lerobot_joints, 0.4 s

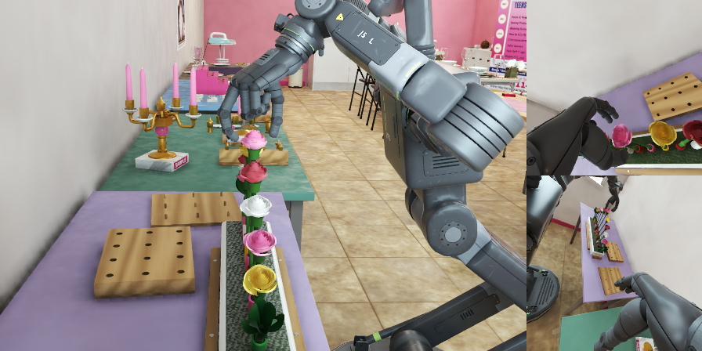R joints 38 111 15 109 146 -89 -27, 290 -329 397, 0 0 -100, 50 86 0, 96, tips 15 -12 123, 21 106 124, 4 106 125, -13 107 122, -28 104 102. L joints 147 80 -101 116 81 -99 57, 425 409 318, 1 -1 -100, -90 -43 -1, 57, tips 15 -9 124, 24 -82 126, 6 -82 126, -10 -42 62, -22 -41 56. Torso joints 177. Base. Camera 385 1259 501, 2 -96 -29, -100 -3 3
{"right_j1.pos": 37.7, "right_j2.pos": 110.8, "right_j3.pos": 14.8, "right_j4.pos": 109.0, "right_j5.pos": 145.9, "right_j6.pos": -89.2, "right_j7.pos": -27.2, "right_grip.pos": 100, "right_thumb_x.pos": 14.9, "right_thumb_y.pos": -12.0, "right_thumb_z.pos": 123.1, "right_index_x.pos": 21.1, "right_index_y.pos": 105.6, "right_index_z.pos": 124.2, "right_middle_x.pos": 4.0, "right_middle_y.pos": 106.3, "right_middle_z.pos": 125.3, "right_ring_x.pos": -12.5, "right_ring_y.pos": 106.7, "right_ring_z.pos": 121.6, "right_little_x.pos": -28.2, "right_little_y.pos": 104.4, "right_little_z.pos": 102.2, "left_j1.pos": 147.2, "left_j2.pos": 79.5, "left_j3.pos": -100.5, "left_j4.pos": 116.0, "left_j5.pos": 80.9, "left_j6.pos": -99.3, "left_j7.pos": 56.5, "left_grip.pos": 60, "left_thumb_x.pos": 14.5, "left_thumb_y.pos": -9.3, "left_thumb_z.pos": 124.2, "left_index_x.pos": 24.4, "left_index_y.pos": -81.8, "left_index_z.pos": 125.7, "left_middle_x.pos": 6.1, "left_middle_y.pos": -81.7, "left_middle_z.pos": 125.7, "left_ring_x.pos": -10.2, "left_ring_y.pos": -41.9, "left_ring_z.pos": 62.4, "left_little_x.pos": -21.6, "left_little_y.pos": -40.7, "left_little_z.pos": 56.4, "t1.pos": 176.9, "forward.pos": 0.0, "left.pos": 0.0, "turn_left.pos": 0.0}

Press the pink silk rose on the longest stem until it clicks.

{"right_j1.pos": 37.7, "right_j2.pos": 110.8, "right_j3.pos": 14.9, "right_j4.pos": 109.0, "right_j5.pos": 145.9, "right_j6.pos": -89.2, "right_j7.pos": -27.2, "right_grip.pos": 100, "right_thumb_x.pos": 14.9, "right_thumb_y.pos": -12.0, "right_thumb_z.pos": 123.1, "right_index_x.pos": 21.1, "right_index_y.pos": 105.6, "right_index_z.pos": 124.3, "right_middle_x.pos": 3.9, "right_middle_y.pos": 106.3, "right_middle_z.pos": 125.3, "right_ring_x.pos": -12.6, "right_ring_y.pos": 106.7, "right_ring_z.pos": 121.6, "right_little_x.pos": -28.2, "right_little_y.pos": 104.3, "right_little_z.pos": 102.2, "left_j1.pos": 147.7, "left_j2.pos": 78.3, "left_j3.pos": -99.6, "left_j4.pos": 114.0, "left_j5.pos": 82.5, "left_j6.pos": -100.9, "left_j7.pos": 55.6, "left_grip.pos": 59, "left_thumb_x.pos": 14.6, "left_thumb_y.pos": -10.3, "left_thumb_z.pos": 124.2, "left_index_x.pos": 23.4, "left_index_y.pos": -83.0, "left_index_z.pos": 125.7, "left_middle_x.pos": 6.0, "left_middle_y.pos": -82.6, "left_middle_z.pos": 125.6, "left_ring_x.pos": -10.3, "left_ring_y.pos": -42.0, "left_ring_z.pos": 63.5, "left_little_x.pos": -21.5, "left_little_y.pos": -40.6, "left_little_z.pos": 58.2, "t1.pos": 176.9, "forward.pos": 0.0, "left.pos": 0.1, "turn_left.pos": 0.0}
